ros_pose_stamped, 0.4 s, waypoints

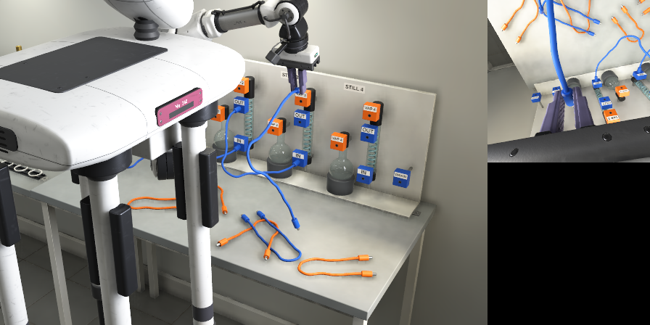R 577 -156 455, 26 0 -97, -1 100 -1, 14. Base. Camera -819 -816 999, 77 46 -44, 51 -86 1
pose: {position: {x: 0.5771, y: -0.1561, z: 0.4555}, orientation: {x: -0.004, y: 0.992, z: -0.002, w: 0.129}}
gripper: {position: 0.0142}
base: {forward: 0.0000, left: 0.0000, turn_left: 0.000}

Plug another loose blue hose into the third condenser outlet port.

pose: {position: {x: 0.7125, y: -0.1786, z: 0.3958}, orientation: {x: 0.006, y: 0.991, z: -0.002, w: 0.133}}
gripper: {position: 0.0002}
